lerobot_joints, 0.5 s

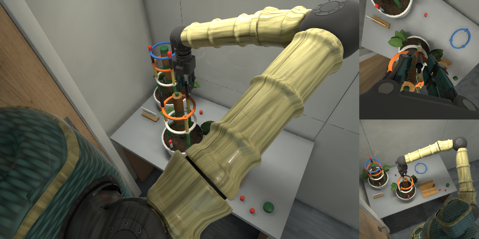R joints 111 30 61 106 -77 -68 72, 706 -44 399, 0 0 -100, -4 -100 0, 32. Torso joints 807. Base. Camera 37 -346 1051, 56 30 -77, 37 -93 -10
{"j1.pos": 110.6, "j2.pos": 29.6, "j3.pos": 61.0, "j4.pos": 106.2, "j5.pos": -77.0, "j6.pos": -67.8, "j7.pos": 71.9, "grip.pos": 28, "t1.pos": 807.4, "forward.pos": 0.0, "left.pos": 0.0, "turn_left.pos": 0.0}

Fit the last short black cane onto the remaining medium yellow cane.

{"j1.pos": 116.1, "j2.pos": 34.0, "j3.pos": 63.5, "j4.pos": 109.2, "j5.pos": -72.6, "j6.pos": -73.0, "j7.pos": 70.0, "grip.pos": 28, "t1.pos": 807.5, "forward.pos": 0.0, "left.pos": 0.0, "turn_left.pos": 0.0}
